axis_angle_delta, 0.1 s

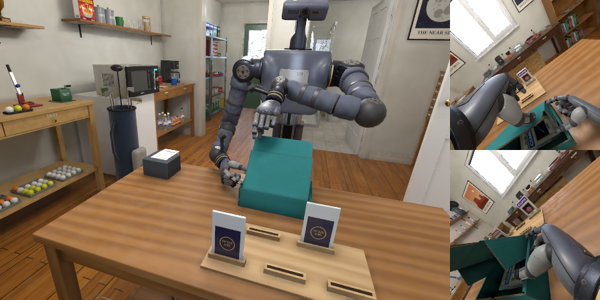R 486 -109 80, 26 96 -10, 96 -26 -2, 56, tips 15 -2 124, 15 95 125, 6 43 74, -9 40 66, -21 39 60. L 464 -85 232, 28 -11 -95, -95 12 -30, 32, tips 15 -14 124, 15 -79 125, 7 -44 74, -10 -40 66, -21 -39 59. Base. Camera 1274 31 477, -90 -26 -35, -29 96 3

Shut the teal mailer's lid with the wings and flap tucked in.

right position: -0.1 0.1 -0.6; rotation: 0.01 0.69 -0.73 3.4; gripper: 5.7; thumb: 0.0 0.0 0.0; index: 0.0 0.0 0.0; middle: 0.0 0.0 -0.1; ring: 0.0 0.0 0.0; little: 0.0 0.0 0.0
left position: -1.3 0.2 -1.0; rotation: 0.02 -0.91 -0.41 1.2; thumb: 0.0 0.0 0.0; index: 0.0 0.0 0.0; middle: 0.0 0.0 0.0; ring: 0.0 0.0 0.0; little: 0.0 0.0 0.0
base: 0.0 0.0 0.0
